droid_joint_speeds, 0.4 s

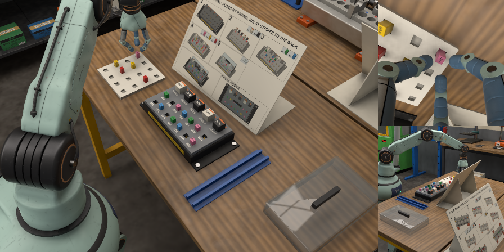R joints -34 50 60 -5 63 48, 525 363 59, 0 0 -100, 98 -21 0, 25, tips 0 -21 146, 18 11 146, -18 10 146. Torso joints 269. Base. Camera -138 -516 861, 48 45 -76, 68 -73 0

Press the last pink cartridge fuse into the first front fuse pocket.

[0.00, 0.02, -0.01, 0.00, -0.01, 0.00, 0.82, 0.000, 0.000, 0.000, 0.000, 0.000, 0.000, 0.000, 0.000, 0.000, 0.000, 0.000, 0.000, 0.000]
